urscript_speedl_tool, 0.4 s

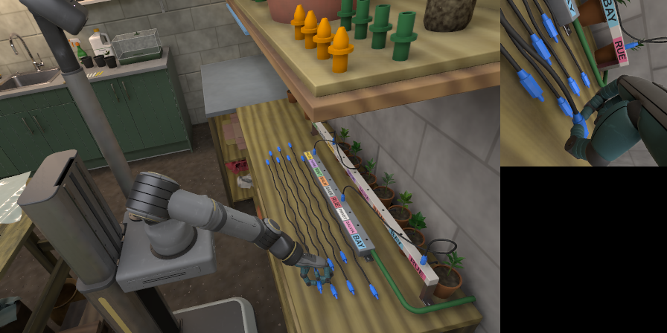R 89 773 460, 13 91 -39, 99 -12 5, 3, tips 15 27 91, 15 49 92, 5 37 56. Base. Camera 814, -8 60 80, 99 13 0

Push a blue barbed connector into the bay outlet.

speedl(in_tool([0.035, 0.060, -0.053, -0.14, 0.47, 0.49]), a=5)
rq_move(255)
set_thumb([0.001, 0.000, -0.003])
set_index([0.000, -0.002, -0.003])
set_middle([0.000, 0.000, -0.004])
set_base([0.000, 0.000, 0.000])
